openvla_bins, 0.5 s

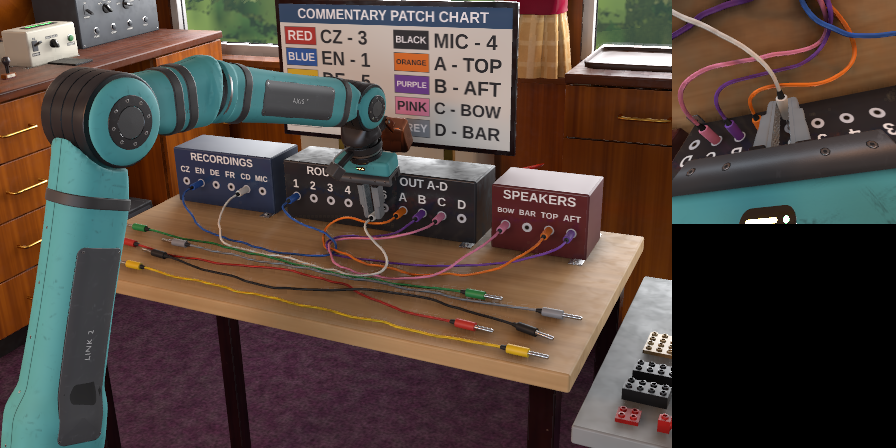R 73 -25 1667, 16 83 53, -88 -13 46, 13. Camera 648, -5 -93 -36

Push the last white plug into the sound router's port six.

135 123 140 128 128 128 0
